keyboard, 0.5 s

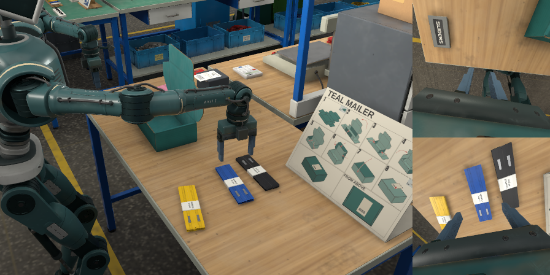R 83 729 1065, -1 100 -1, 94 2 34, 90. L -463 706 1562, 1 100 0, 42 -1 -91, 35. Base. Camera 849, -1 53 85, 100 1 0

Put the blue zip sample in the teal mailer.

R> a4 f88 s1
